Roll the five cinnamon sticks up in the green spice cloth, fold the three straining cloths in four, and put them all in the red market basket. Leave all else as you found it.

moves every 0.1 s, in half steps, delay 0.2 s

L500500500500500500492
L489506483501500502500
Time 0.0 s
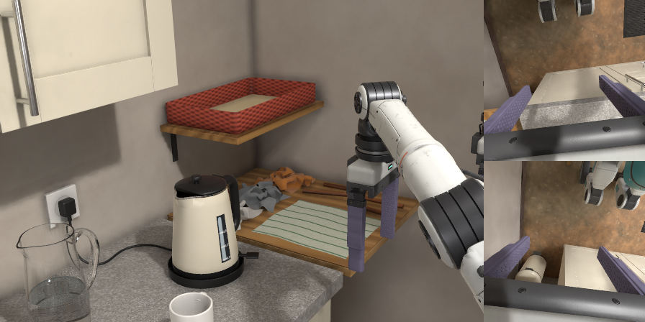C518 R622614508500600500443500418128e694566501 L556612473500600500443500418128e565564401

L473516460503500505485
L463522443505500507500
L463524438505500507492
L463524438503500505500e475480425
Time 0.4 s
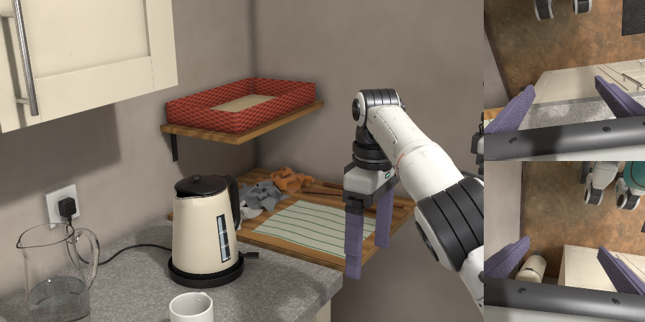C518 R622614508500600500443500418128e694566501 L552614467498600502443500418113e562561394

L461524439503500505493e468492428
L461524439503500505500e463500428
L461524439503500505492e470502431
L464522440503500508500e470508431
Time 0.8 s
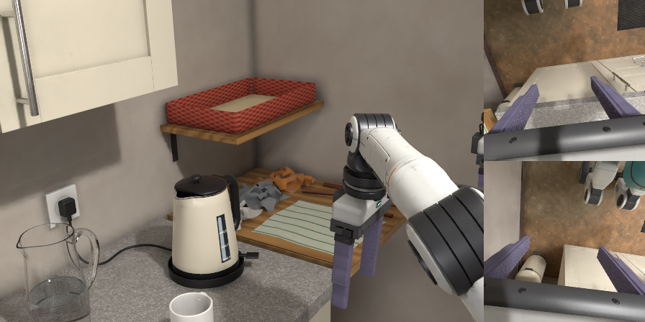C518 R622614508500600500443500418128e694566501 L544619453493600505443500418098e555557377

L464522440503500508493e463518431
L461524439503500505500
L459526441503500505492e468526432
L462524441503500508500e471530433
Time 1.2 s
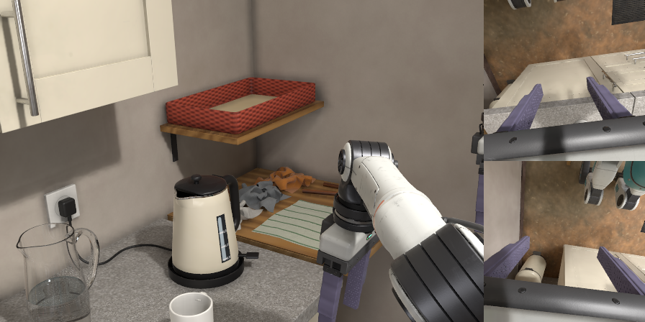C518 R622614508500600500443500418128e694566501 L535625440488599508443500418083e547559361

L462524441503500508493e479528434
L464524440503500505500e479534434
L461522439503500505492e475544432
L461524439502500506500e481544433
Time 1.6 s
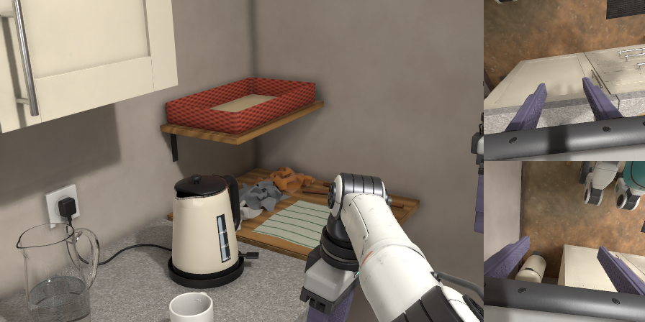C518 R622614508500600500443500418128e694566501 L527630427483598512443500418068e541565346

L462524441502500506500e483550436
L472518456503500505500e487544453
Le494522480
L498500497
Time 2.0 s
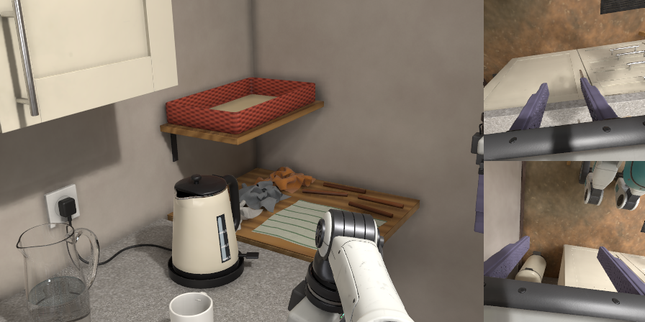C518 R622614508500600500443500418128e694566501 L518635414479597515443501418060e537575331

hold
L500500500
R500496500 L500498500
R500490500e500488500 L500490500e499488503
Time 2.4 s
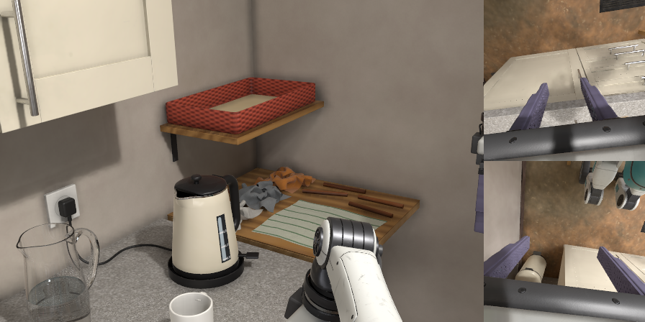C518 R622614508500600500443500418128e694566501 L517636413479597515443500418060e536578328

R500478500e501476502 L500478500e499474503
R500468500e501466502 L500468500e499464503
R500460500e500460500 L502460499e499460503
R500452500e499456498 L500450500e499456503
